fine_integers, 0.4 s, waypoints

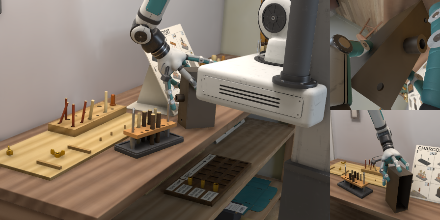R 504 -236 142, -36 -61 -71, 86 -50 0, 70, tips 0 -45 146, 98 -32 140, 23 36 146, -22 36 145, -99 -32 140. Base. Camera -531 1188 580, 60 -75 -29, -77 -64 6
50397,-23595,14176,22510,12978,-9314,7027,0,-4458,14585,9817,-3162,14039,2267,3586,14554,-2197,3626,14547,-9879,-3202,14024,0,0,0

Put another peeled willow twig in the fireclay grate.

49348,-24017,16921,23740,13650,-9657,5548,0,-1105,13139,8898,-2939,14474,1373,781,13555,-1494,815,13546,-9046,-2972,14475,-2,-5,-3
